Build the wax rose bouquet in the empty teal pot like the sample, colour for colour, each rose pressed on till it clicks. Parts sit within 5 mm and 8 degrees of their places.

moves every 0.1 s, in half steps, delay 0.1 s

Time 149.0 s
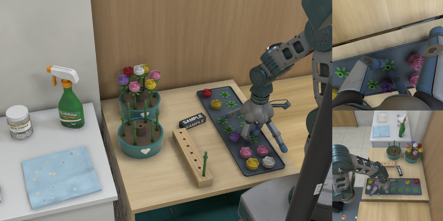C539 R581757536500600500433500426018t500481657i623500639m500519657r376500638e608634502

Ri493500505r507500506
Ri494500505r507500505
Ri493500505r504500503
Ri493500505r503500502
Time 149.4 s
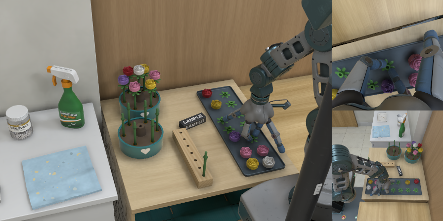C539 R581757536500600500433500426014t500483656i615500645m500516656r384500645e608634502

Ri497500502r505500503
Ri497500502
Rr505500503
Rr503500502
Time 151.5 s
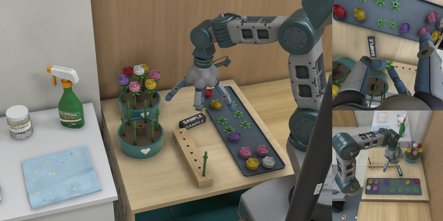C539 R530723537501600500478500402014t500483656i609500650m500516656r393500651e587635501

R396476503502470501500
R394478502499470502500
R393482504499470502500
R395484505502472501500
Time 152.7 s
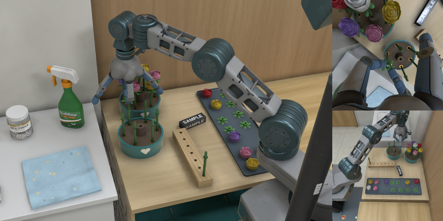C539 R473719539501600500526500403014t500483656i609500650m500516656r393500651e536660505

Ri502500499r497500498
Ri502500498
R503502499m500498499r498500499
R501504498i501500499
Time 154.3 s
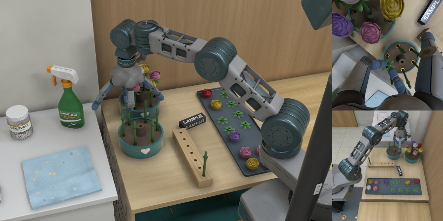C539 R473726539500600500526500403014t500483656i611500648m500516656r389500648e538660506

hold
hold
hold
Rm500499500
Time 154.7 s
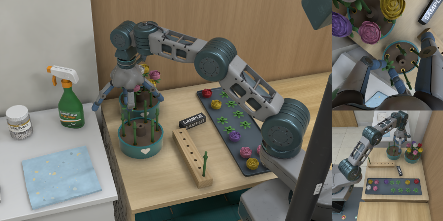C539 R473727539500600500526500403014t500483656i611500648m500516656r389500648e538661506

Rt500499500m500501500
Rt500498500m500502500
Rt500496500m500504500
Ri502500499m500504500r498500499
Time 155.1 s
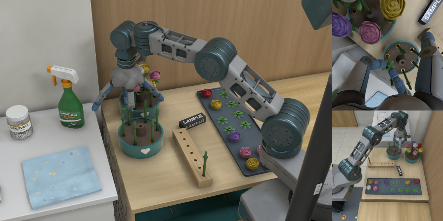C539 R473727539500600500526500403016t500482656i611500648m500517656r389500648e538661506

Rt500497501i507500495m500504501r493500495
Rt500498501i509500493m500503501r490500493
Ri509500493m500503501
Ri506500495r494500495
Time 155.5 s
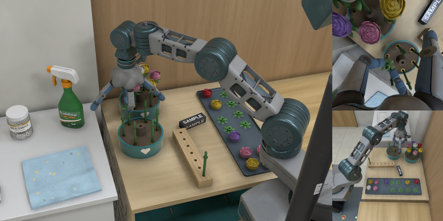C539 R473727539500600500526500403024t500478657i617500644m500521657r383500644e538661506

Rt500499500i504500496r496500497
hold
R500494500
R501484498
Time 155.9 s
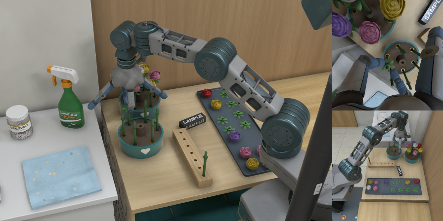C539 R473727539500600500526500403027t500477657i623500639m500523657r376500639e538661506

R501474498
R502464501
R519464504e518490505
R555468504500502500500e558470508
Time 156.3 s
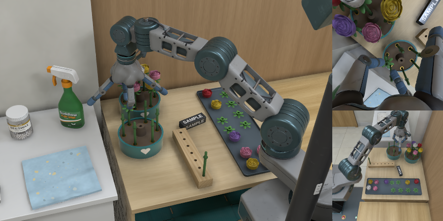C539 R473722539500600500526500403027t500477657i624500639m500523657r376500638e538660506

R590478511500506500500
R605490517500508500500
R606502522498508499500
R605508531498510499500
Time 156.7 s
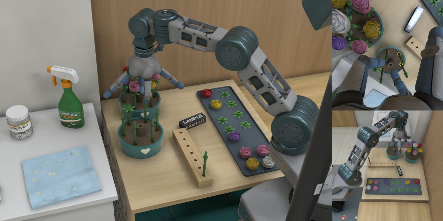C539 R490717541500600500522501402027t500477657i624500639m500523657r376500638e554651507

R603510537500510500500
R601512540500510500500
R599516546498510499500
R596518551498510499500
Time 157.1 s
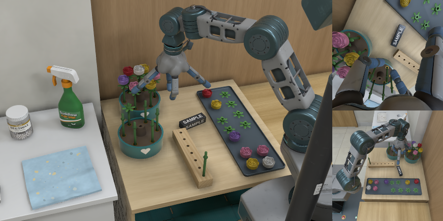C539 R512719549499600500515501401027t500477657i624500639m500523657r376500638e572644509

R592520556500510500500
R589522561500512500500
R586524566501512498500
R581528570501510498500
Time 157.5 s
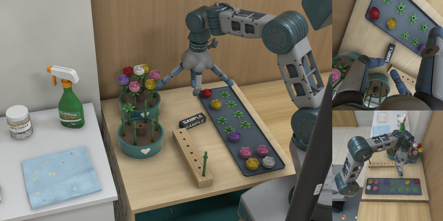C539 R532724561499600500507500400027t500477657i624500639m500523657r376500638e584642513

R575530574500510500500
R573532577500510500500
R569536579500510500500
R561538581500510500500
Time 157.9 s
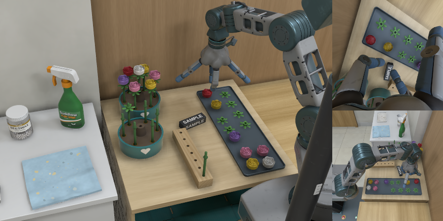C539 R549730577500600500500500400027t500477657i624500639m500523657r376500638e590645521

R555546582501510498500
R549554580503508499500
R535554565503506499500
R521548544
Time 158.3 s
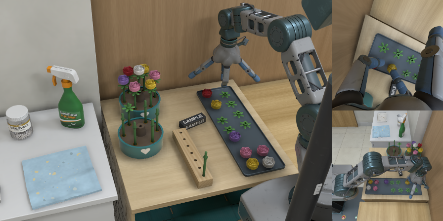C539 R560739592500600499493499400027t500477657i624500639m500523657r376500638e592655533

R507536522
hold
hold
hold
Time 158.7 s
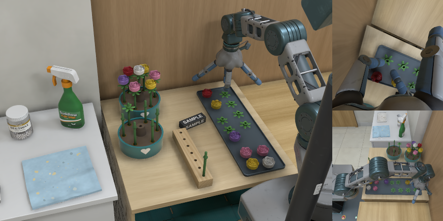C539 R564748600500600500491500400027t500477657i624500639m500523657r376500638e592660538

hold
R500516500500498500500
R501532498
R501540498
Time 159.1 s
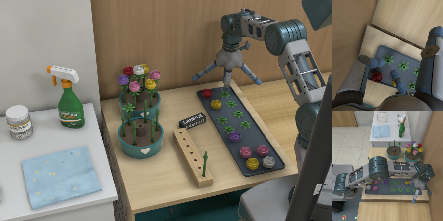C539 R564749600500600500492500400027t500477657i624500639m500523657r376500638e592661538

R500536500
R500526500
R500518500
R500508500
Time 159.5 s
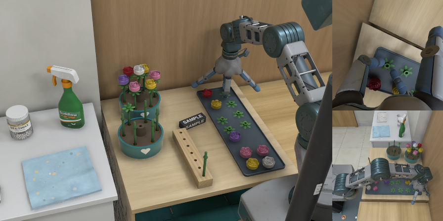C539 R564756600500600500492500400027t500477657i624500639m500523657r376500638e591663539

R500504500
hold
hold
Rt500505500m500495500
Rt500503500m500498500
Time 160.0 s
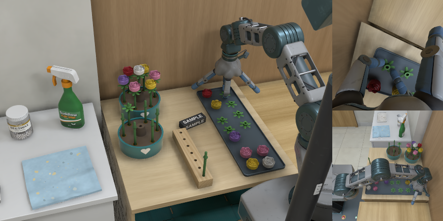C539 R564757600500600500492500400027t500477657i624500639m500523657r376500638e591664539

Rt500504499i498500502m500494498r502500502
Rt500503498i495500504m500494497r505500504
Rt500503499i494500505r506500505
Ri494500505m500497499r507500505
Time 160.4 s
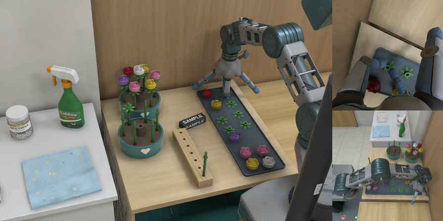C539 R564758600500600500492500400015t500482656i620500641m500516655r379500641e591664539

Ri493500505r507500505
Ri493500505r507500505
Ri494500504r506500504
Ri494500504m500497499r505500504
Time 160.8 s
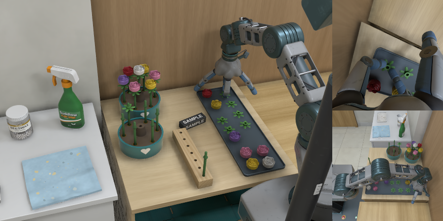C539 R564758600500600500492500400014t500483656i613500647m500516655r387500646e591664539

Ri495500503r505500503
hold
Rt500502499
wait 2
R500480500
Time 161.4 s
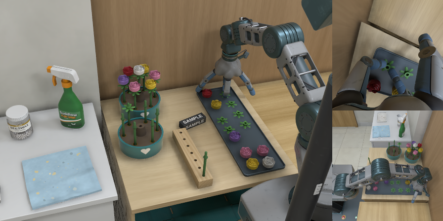C539 R564757600500600500492500400014t500483656i607500651m500516656r393500651e591664539

R498456496e510488490
R487440477500498500500e508470474
R476436454500496500500t500501500
R459440436500494500500
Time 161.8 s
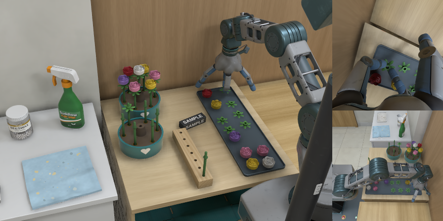C539 R563750598500600500493500400014t500483656i607500651m500516656r393500651e592660537

R450448424500494500500
R445454421497492501500t500502499
R441458420497490501500
R440462422498490499500
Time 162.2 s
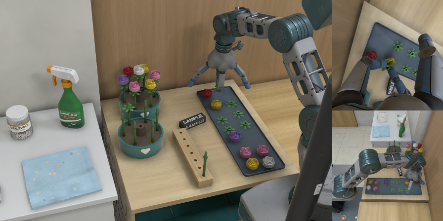C539 R553738583500600501497501400014t500483656i607500651m500516656r393500651e591650525

R438462421498492499500
R435464421498492499500
R433468425499490502500
R430470425499490502500
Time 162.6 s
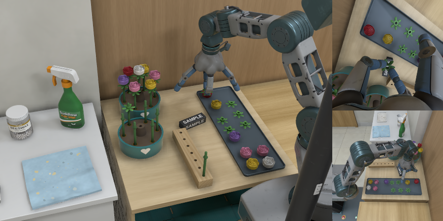C539 R540730566500600500504500400014t500483656i607500651m500516656r393500651e587643515

R430470425498490499500
R427472426498490499500
R425474429500490500500
R424474431500490500500
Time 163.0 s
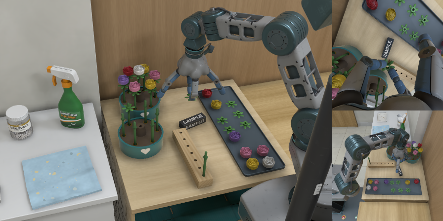C539 R524724549500600500511500401014t500483656i607500651m500516656r393500651e581641508

R421476431500492500500
R420480433499492502500
R419482434497490501500
R416484435500490500500
